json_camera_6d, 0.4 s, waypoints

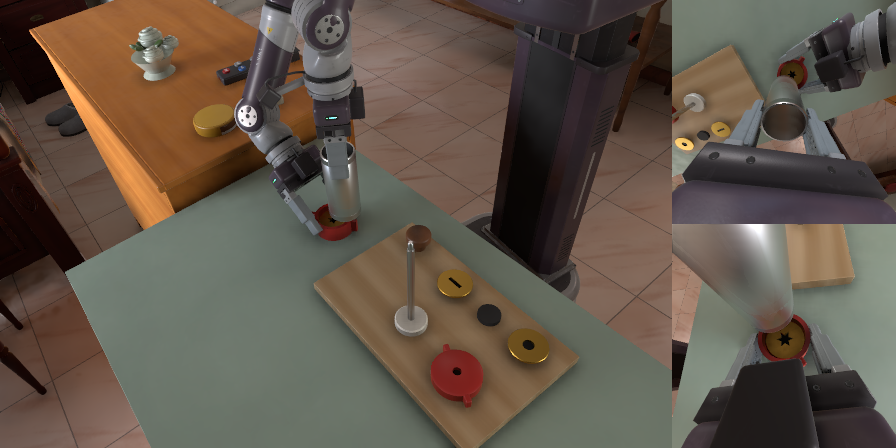R -9 -15 931, 59 81 2, -73 54 -41, 67. L 4 -103 814, 10 70 71, -2 -71 70, 55. Base. Camera 1452, -11 -70 -71
{"right": {"position": [-0.009, -0.015, 0.931], "rotation": [0.343, -0.229, -0.911, -0.733, 0.541, -0.412], "gripper": 0.067}, "left": {"position": [0.004, -0.103, 0.814], "rotation": [-0.995, 0.086, 0.060, -0.019, -0.711, 0.703], "gripper": 0.055}, "base": [0.000, 0.000, 0.000]}

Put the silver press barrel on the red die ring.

{"right": {"position": [-0.009, -0.015, 0.931], "rotation": [0.344, -0.230, -0.910, -0.734, 0.539, -0.413], "gripper": 0.058}, "left": {"position": [-0.003, -0.105, 0.819], "rotation": [-0.995, 0.086, 0.060, -0.019, -0.711, 0.703], "gripper": 0.044}, "base": [0.000, 0.000, 0.000]}
